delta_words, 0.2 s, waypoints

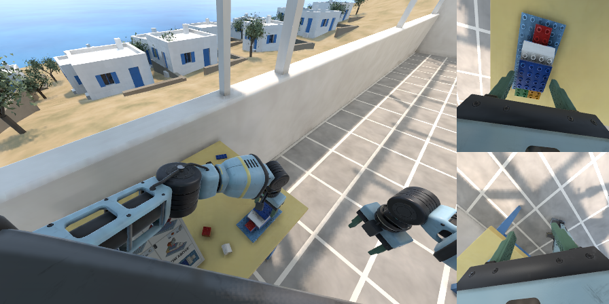R 430 575 207, -1 100 1, 25 2 -97, 72. L 147 640 348, 0 100 1, -67 -1 74, 72. Base. Head 10 44. Camera 717, 0 69 72, 100 0 0

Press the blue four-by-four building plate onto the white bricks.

R right 0 L left 9 up 3 near 9 tipaway 0 B500500500
